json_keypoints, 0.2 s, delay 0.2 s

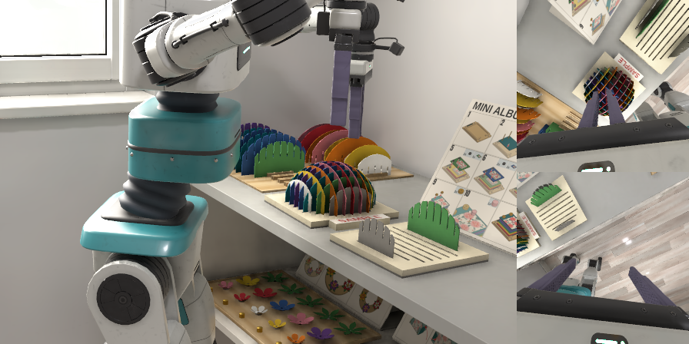R 329 -200 325, 0 0 -100, 0 -100 0, 128. L 367 326 185, 1 0 -100, -15 -99 0, 18. Base. Camera 334 -1607 573, -9 96 -25, 99 11 4
{"right": {"points": [329.2, -200.1, 445.4, 329.2, -125.9, 325.6, 329.1, -273.9, 325.3]}, "left": {"points": [365.1, 326.1, 305.5, 363.9, 307.1, 185.5, 369.6, 344.9, 185.5]}, "base": [0.0, 0.0, 0.000]}

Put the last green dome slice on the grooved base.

{"right": {"points": [329.2, -199.8, 445.5, 329.2, -125.8, 325.6, 329.2, -273.8, 325.5]}, "left": {"points": [307.7, 403.5, 291.4, 310.9, 384.5, 171.4, 306.2, 422.4, 171.3]}, "base": [-0.1, 0.0, 0.000]}
